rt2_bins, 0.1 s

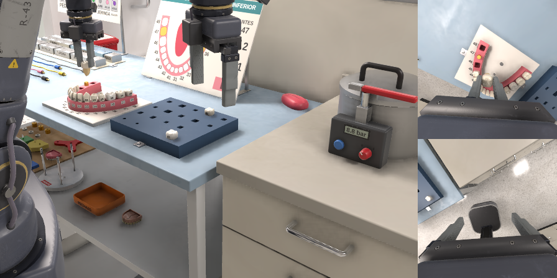R 443 -139 253, 0 1 -100, -12 -99 -1, 110. L 455 566 124, 0 0 -100, 68 -74 0, 24. Base. Camera 35 -781 511, 48 77 -42, 85 -53 -1

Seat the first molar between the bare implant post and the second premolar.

0 128 128 128 128 128 128 0 126 133 120 128 128 124 254 128 128 128
